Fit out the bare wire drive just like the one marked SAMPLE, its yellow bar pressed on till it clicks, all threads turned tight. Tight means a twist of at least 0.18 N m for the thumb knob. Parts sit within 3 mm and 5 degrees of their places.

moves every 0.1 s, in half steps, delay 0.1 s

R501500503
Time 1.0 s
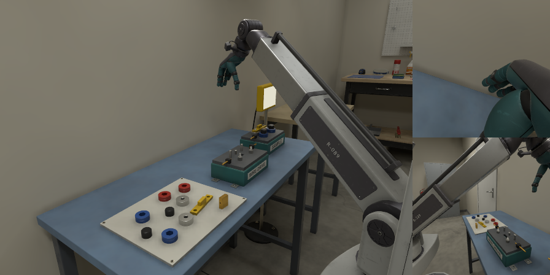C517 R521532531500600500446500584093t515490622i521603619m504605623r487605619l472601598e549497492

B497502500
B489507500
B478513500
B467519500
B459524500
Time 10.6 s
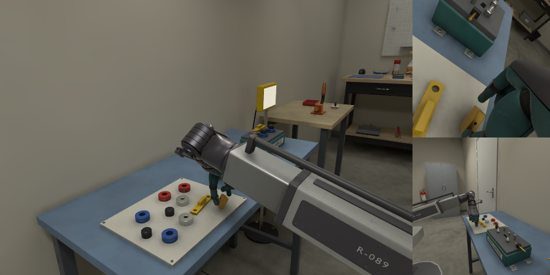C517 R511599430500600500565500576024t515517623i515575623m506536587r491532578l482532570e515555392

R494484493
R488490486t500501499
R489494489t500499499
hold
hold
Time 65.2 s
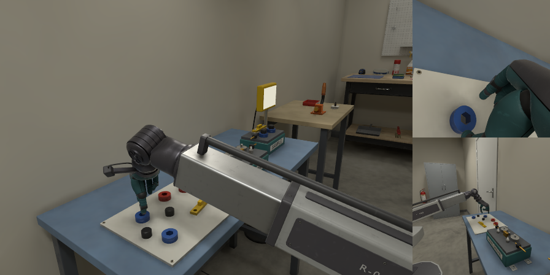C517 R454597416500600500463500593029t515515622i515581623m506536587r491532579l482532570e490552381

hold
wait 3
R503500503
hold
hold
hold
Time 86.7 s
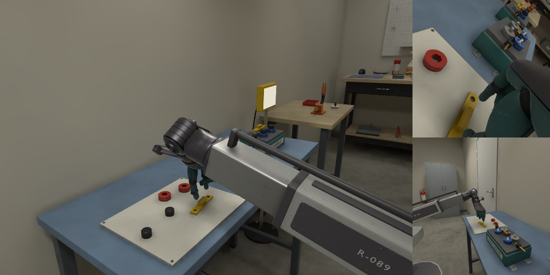C517 R494596432500600500545499589025t515517622i515578623m506536587r491531579l482532570e506552392

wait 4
R503498503
hold
hold
hold
R501516503
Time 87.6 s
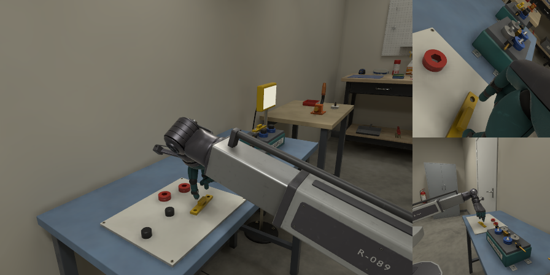C517 R495595432500600500545500590025t515517622i515578623m506536587r491531579l482532570e506552392

R501532503
R501536503
R501530503
R501518503
hold
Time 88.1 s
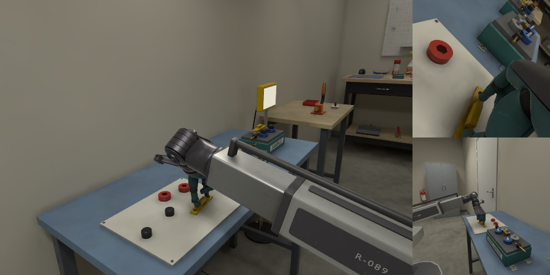C517 R495603433500600500545500590025t515517622i515578623m506536587r491531579l482532570e506557392

hold
Rt500501500i500498500
Rt500504500i500495500
hold
Rt500504500i500494500
Rt500503500i500494500
Rt500503500i500494500
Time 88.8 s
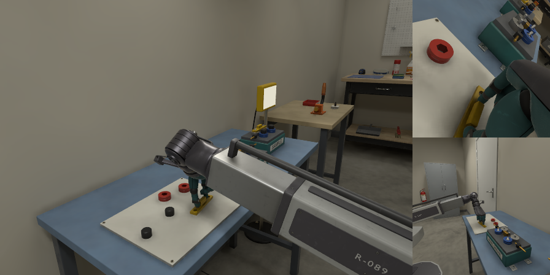C517 R495603433500600500545500590018t515521622i515572623m506536587r491531579l482532570e506558392

Rt500504500i500498500
Rt501506499i501492499m500500499r500500498
Rt501514496i502485497m500498496r500499496l501499497
Rt502520494i503478495l501499496
R501494503m500498496r500499496l502499496
R503470503500502500500t502521494m500498496r500499496l502500496
R505442509m500498496r500499496l501500496
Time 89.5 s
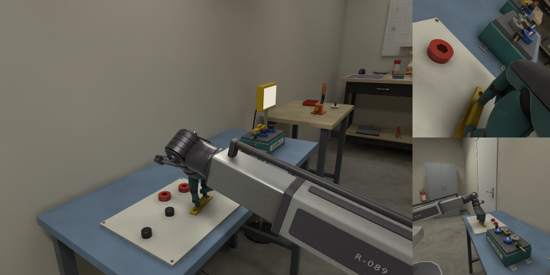C517 R495602433500600500545500590014t515522622i515568623m506535583r491530575l483531566e506558392

R514428530500502500500m500499496r500499496l501499496
R526428552500504500500t502520494m500499496r500499496l500499496
R536434569500506500500m500499496r500499496l500500496
R542440581500506500500m500499496r500499496
R545446588500506500500m500499496r500499496
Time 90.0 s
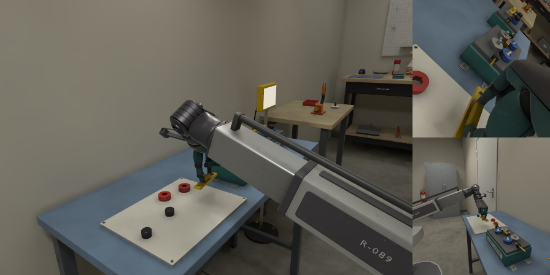C517 R499585442500600500548500588013t515522622i515568623m507533577r492529570l483530560e509543401

R546452591500506500500m500499496r500500496l500500498
R547462594500506500500
R548474596500506500500i503479495m500500497r500500497
R551484600502508501500
R551492600502508501500
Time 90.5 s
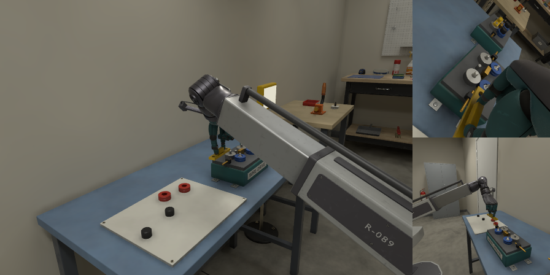C517 R511574466500600499552501585012t515523622i515568623m507532572r492528565l483531556e516532424

R550496597503506499500
R547498594501506498500
R539504582
R533514566502504501500
R522526542
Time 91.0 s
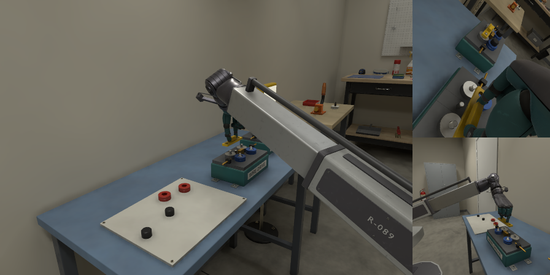C517 R523573491500600499557501582012t515522622i515568623m507532571r492528565l483531556e524531447

R510534522
R502526505
hold
R500500500
hold
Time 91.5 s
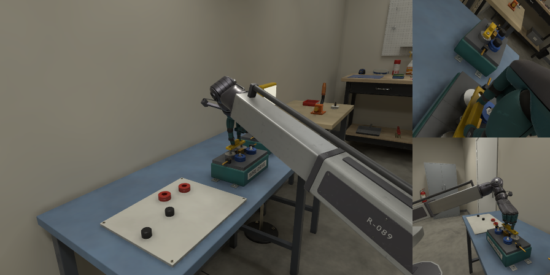C517 R526579497500600500558500581012t515522622i515568623m507532571r492528565l483531556e527536452

hold
hold
hold
R500500500
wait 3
R501502503
R503504503501502498500
R503506503
R501506503
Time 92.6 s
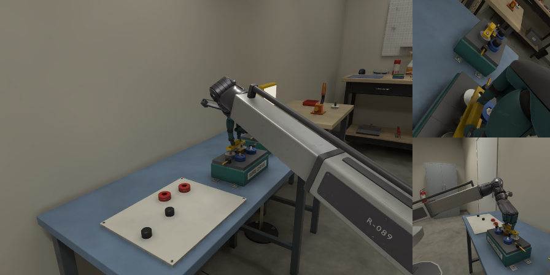C517 R526579497501600500559499581012t515522622i515568623m507532571r492528565l483531556e526536452

R501506503
R502508501
R500510500
R500508500
hold
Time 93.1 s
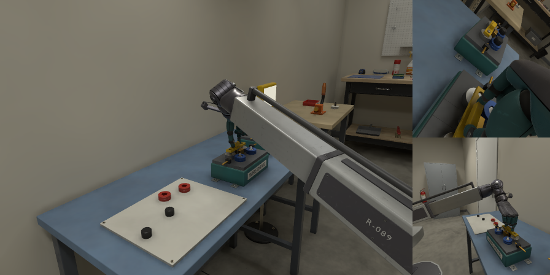C517 R526581497501600500559499581012t515522622i515568623m507532571r492528565l483531556e526538452

hold
hold
R502508501t502529490i505470491m500501500r500501498l501500501
R502516501t503532488i506467489
R499518502t503533487i506465488m500500499
R499518502
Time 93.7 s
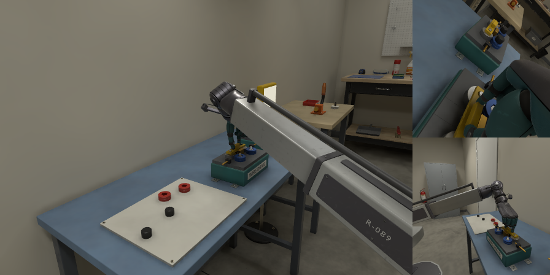C517 R526583497501600501559499581012t515523622i516567623m507533571r492529564l483531556e526540452

R501524503
R501530503
R501530503
R499528502
R499518502
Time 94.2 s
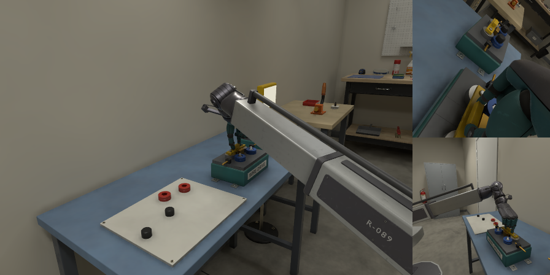C517 R526584497500600501559499581012t515523621i515567623m507532570r492529564l483531556e527541452

R499508502
R499500502
R500494500
R500494500
hold
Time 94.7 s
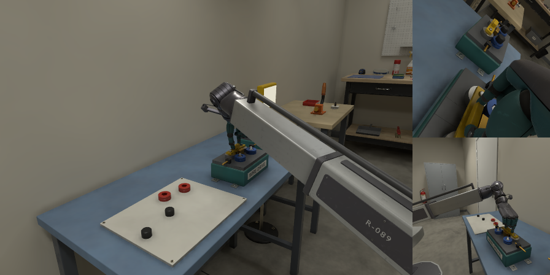C517 R526583497501600500559499581012t515523621i515567623m507532570r492529564l483531556e526540452

hold
R500500500t502518495i503482496r500500499
R500502500t500499500i500499500r500500501l501500500
Ri500501500r499500500l500500499
Rr500500499l499500500
Rt500499500i500501500r500500499l500500501
R502502501l500500501
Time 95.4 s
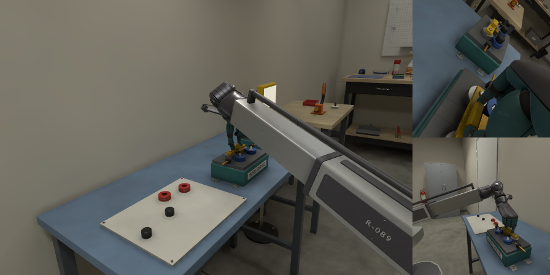C517 R526583497501600501559499581016t515520622i515570623m507532570r492529565l483531556e526540452

Rt500495500i500504500m500500501r500500501
Ri500507500m500500503r500501505l500500506
Rt500496500m500502511r500501506l500499507
R501502503i500503500m500501508l500501507
Rm500501508r499500503l500501504
Rt501500501i500499500m499501506r499501503l500501503
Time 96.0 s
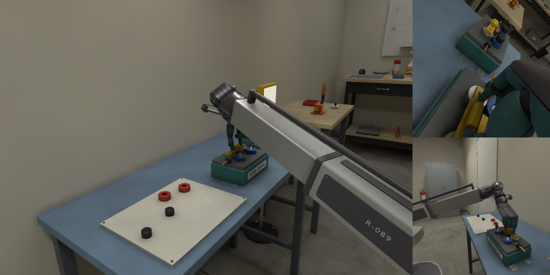C517 R526583497501600500559499581023t515517621i515576623m507533579r492529571l483531563e526540452

Rr499501503
R500502500r500501503l500501502
R500488500t501502500i500498500m500503504r500501504l500501506
R498462499t500501500i500497500
R489444485500494500500t500504500i500499500m500501502l500501502
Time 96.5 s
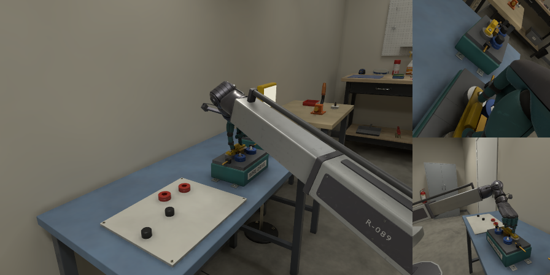C517 R526582497500600500559499581022t515518622i515575623m506535585r491531577l482532568e526539452

R474444463500486500500m500500501l500501502
R457462443500478500500
R446484427500476500500
R441500419500476500500
R439506418500476500500
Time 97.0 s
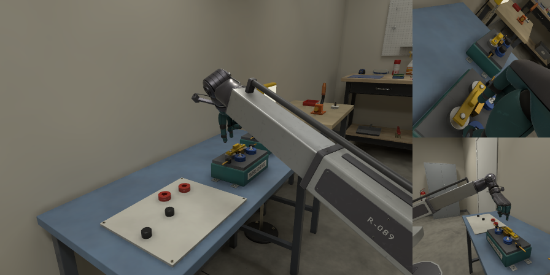C517 R517572483501600501545499589019t515521622i515574623m506536587r491531578l482532570e522530440

R439508418497474501500
R439510418497474501500
R441516419497474501500
R440522421500476500500
R442528421500476500500
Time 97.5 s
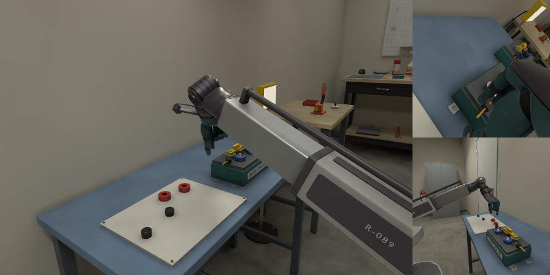C517 R500575461500600501523499597019t515521622i515574623m506536587r491531578l482532570e515533418

R440532421497474501500
R442532421497474501500
R441532423497476501500
R441532423499476502500
R443532424499474502500
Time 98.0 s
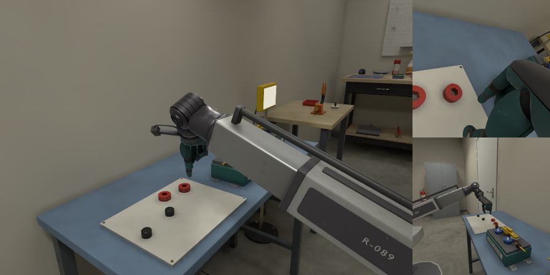C517 R485583439501600501501499600019t515521622i515574623m506536587r491531578l482532570e508540399

R448536428497476501500
R453540437497478501500
R466544453499480502500
R479550472499482502500
R491542490497488501500
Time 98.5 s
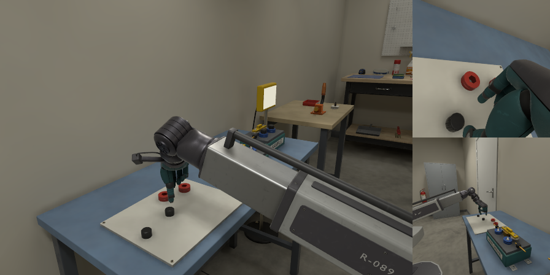C517 R473594422500600501480499598019t515521622i515574623m506536587r491531578l482532570e503549384

R498522499
R501504503500500500500
hold
hold
R501514503
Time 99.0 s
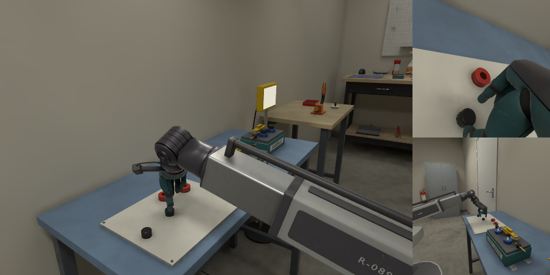C517 R472598422500600500477500597019t515521622i515574623m506536587r491531578l482532570e503554383

R501530503
R501534503
R501528503
R501516503
hold
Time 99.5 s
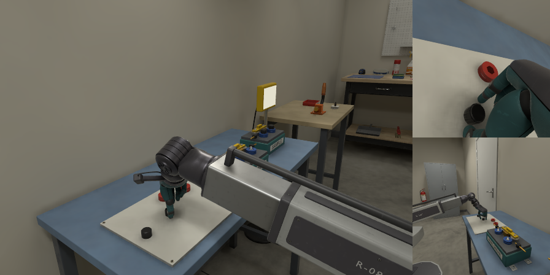C517 R472604422500600500477500597019t515521622i515574623m506536587r491531578l482532570e503559383

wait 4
R499498502
hold
hold
hold
Rt500503500i500491499
Rt499505500i500489499
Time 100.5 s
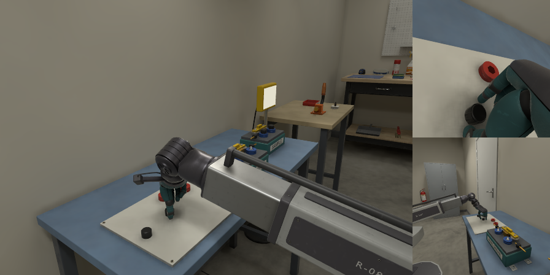C517 R472604422500600500477500597019t515521622i515574623m506536587r491531578l482532570e503559383

Ri500491499
Rt500505500i500497500
Rt500502500i500501500
Rt501506498i501496499m500500499r500500499l501500500
Rt501511497i502489498m500498496r500499496l501499497
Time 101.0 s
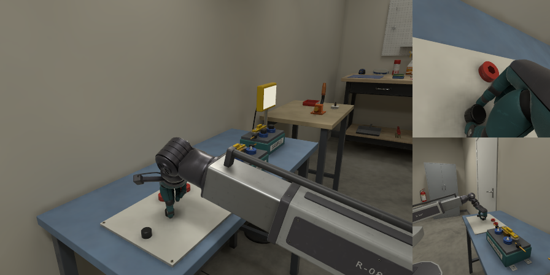C517 R472604422500600500477500597010t515526622i515566623m506536587r491531578l482532570e503559383

Rt501515495i502483496l501499496
R503484503500498500500m500498496r500499496l502499496
R505456504500496500500t502517495i503483496m500498496r500499496l502500496
R516436518500492500500m500498496r500499496l501500496
R534434538500484500500m500499496r500499496l501499496
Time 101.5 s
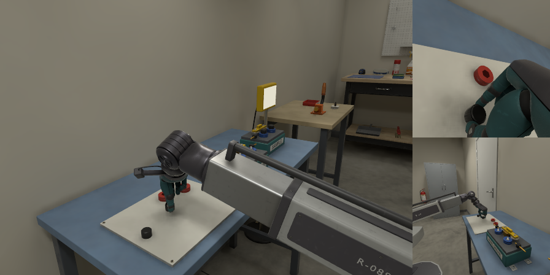C517 R472598422500600500475500597006t515527622i516563622m506533581r492530573l483531564e504556384

R552442557499476502500t502518494m501499496r500499496l500499496
R565452568499472502500i501485496m501499496r500499496l500500496
R571460573500472500500m500499496r500499496
R574462577500474500500t503518494m500499496r500499496l500500498
R573464579500474500500m500500497r500500496l501500498
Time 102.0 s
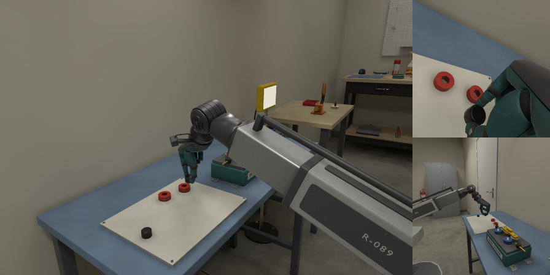C517 R487585438500600500454500589005t514527622i516562622m507532575r492528568l483531558e519544398

R573462579500474500500
R573464579500472500500m500501498r500500497
R574468577500472500500
R575472579500474500500m500501498r500501497
R575480579500474500500
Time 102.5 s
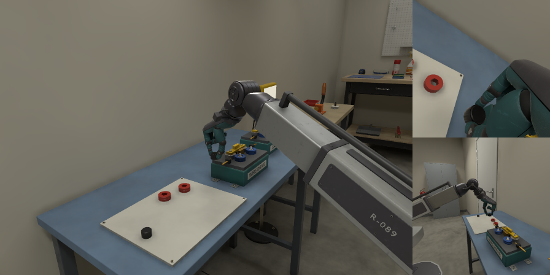C517 R506576459500600500433500575005t515527622i516562622m507532572r492528565l484531556e539535420

R575488579500474500500
R571492578500474500500
R565502568501476498500
R554516557501480498500
R538530540500484500500
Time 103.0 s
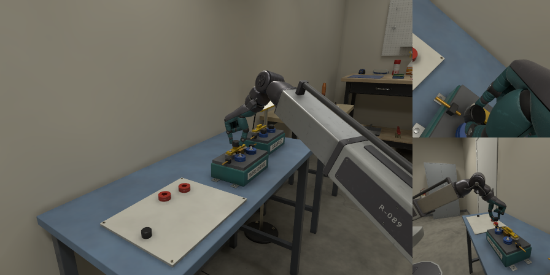C517 R525574479500600500418500557006t515527622i516562622m507533571r492529564l484531556e558532443

R517540520500490500500
R506534507500496500500
R500516500500498500500
R500504500
hold
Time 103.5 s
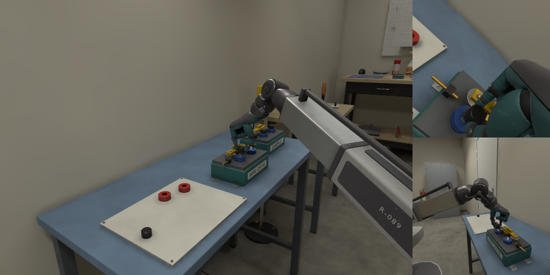C517 R528581482500600500414500551006t515527622i516562622m507533571r492529564l484531556e563538449

hold
R497502503
R496504505
R496504505
R498504504
R499504502
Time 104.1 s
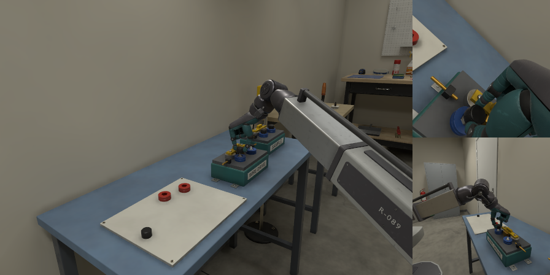C517 R528581483500600500414500551006t515527622i516562622m507533571r492529564l484531556e562539450

R502506501
R502506501
R500508500
R499510502
R499510502
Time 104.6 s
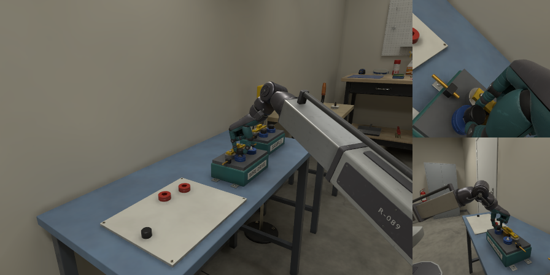C517 R528583483500600500414500551006t515527622i516562622m507533571r492529564l484531556e562540450

hold
hold
R501502503500544500500
R503502503500590500500
R504502502500608500500
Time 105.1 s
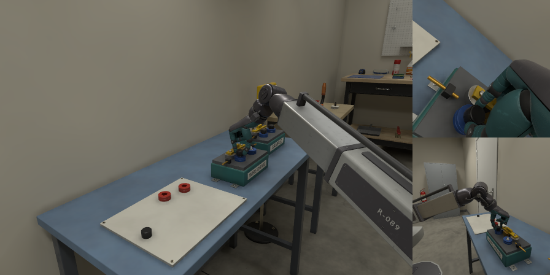C517 R528584483500600499427501568006t515526622i516561622m507533571r492529564l484531556e561541447

R503500503500610500500
R502500501501612498500
R502500501503604499500
R501500503503566499500
hold
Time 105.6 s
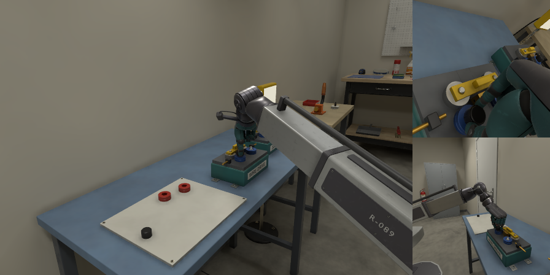C517 R528584483499600500512500599006t514526622i516561622m507533571r492529564l484531556e543542435

Rt504520494i501487497m500500499l500500501
hold
Rt503515496i501490498r500500499
Rt501505499i501497499m500500501
Rt500499500i500501500r500500501l501500500
R500500500500502500500r499500500
Ri500501500r500500499
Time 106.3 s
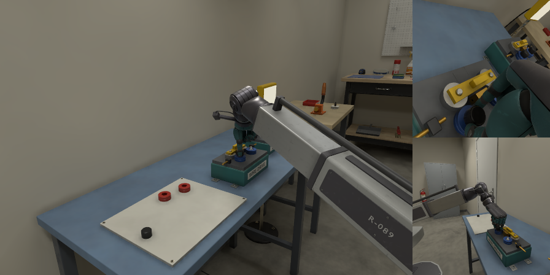C517 R528584483500600500517500599009t514524622i516562622m507533571r492529564l483531556e540542435

Rt500499500r500500499
Rt500497499i500502500
R501500503t500494500i499509501m500501503r500500503l500499504
Rt501496500i499511501m500501510l499500509
Rt501499500i499507500m500501506r499501509l499500507
R502500496t501502500m499500507l499502509
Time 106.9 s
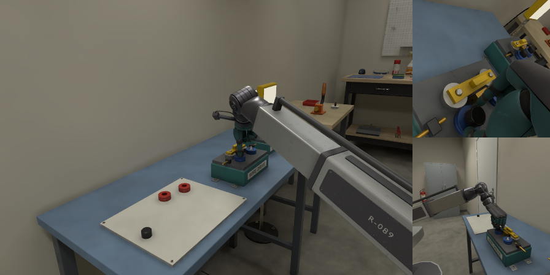C517 R528584483500600500517500598017t514519622i515570623m507533575r493529567l483530559e540541435

R508502471t500503500m499501506r499501504
R514504447500498500500i500502500r500501503l500501505
R508502438500492500500r500501503l501501504
R497502445498484499500t500501500i501493500m500501503r500501503l501501502
R470502463498472499500i502487500m500501502l500501502
